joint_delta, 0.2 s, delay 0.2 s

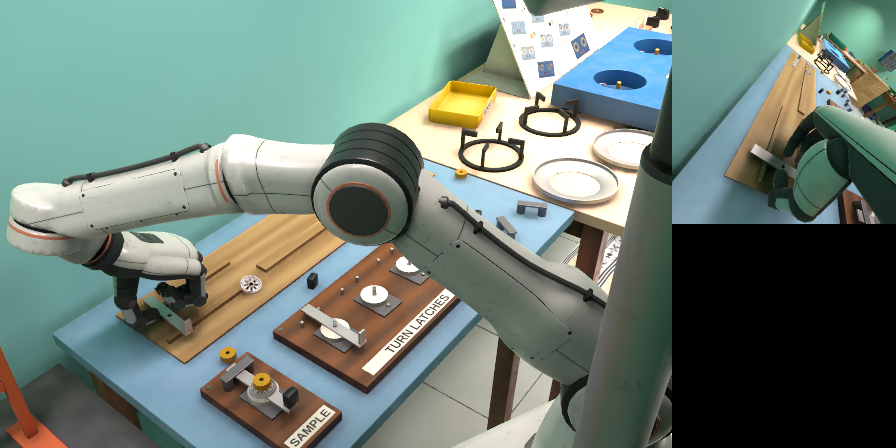R joints -50 45 64 -67 113 89, 557 402 17, -1 1 -100, 31 -95 -1, 12, tips 25 43 154, 24 91 157, 9 62 105, -14 57 94, -30 55 84. Torso joints 359. Base. Camera -288 490 736, 75 -34 -57, -44 -90 -4

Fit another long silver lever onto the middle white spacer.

R499501505502493506499t500500500i500500500m500500500r500500500l500500500
